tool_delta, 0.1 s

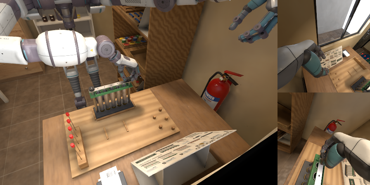R -39 561 678, 0 100 -1, 96 1 28, 19, tips 21 38 152, 34 76 154, 9 78 154. L 370 211 537, -53 85 4, -21 -18 96, 42, tips 22 -27 153, 30 -89 155, 6 -89 154. Base. Camera 807, 3 71 71, 100 -4 0

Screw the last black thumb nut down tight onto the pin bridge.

R500501499499500533485t502515496i499493498m500491497 L500500500500500500501t500500500i500501500m500499501 B500500500
